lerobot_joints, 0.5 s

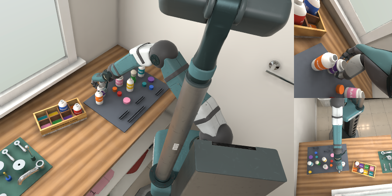R joints -50 51 90 1 -18, 473 507 64, 17 -8 -98, 43 90 0, 44, tips 15 17 125, 24 76 126, 6 77 125. Torso joints 656. Base. Camera -402 282 1013, 67 -3 -75, 8 -99 11
{"j1.pos": -50.5, "j2.pos": 50.8, "j3.pos": 90.2, "j4.pos": 0.7, "j5.pos": -17.6, "grip.pos": 46, "thumb_x.pos": 15.4, "thumb_y.pos": 17.5, "thumb_z.pos": 124.7, "index_x.pos": 24.3, "index_y.pos": 75.9, "index_z.pos": 125.6, "middle_x.pos": 6.0, "middle_y.pos": 76.7, "middle_z.pos": 125.2, "t1.pos": 656.0, "forward.pos": 0.0, "left.pos": 0.0, "turn_left.pos": 0.0}

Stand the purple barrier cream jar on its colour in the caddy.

{"j1.pos": -50.4, "j2.pos": 51.0, "j3.pos": 90.4, "j4.pos": 0.3, "j5.pos": -17.6, "grip.pos": 26, "thumb_x.pos": 15.2, "thumb_y.pos": 22.8, "thumb_z.pos": 124.4, "index_x.pos": 23.5, "index_y.pos": 69.8, "index_z.pos": 125.3, "middle_x.pos": 6.5, "middle_y.pos": 72.3, "middle_z.pos": 124.9, "t1.pos": 656.0, "forward.pos": 0.1, "left.pos": 0.0, "turn_left.pos": 0.0}
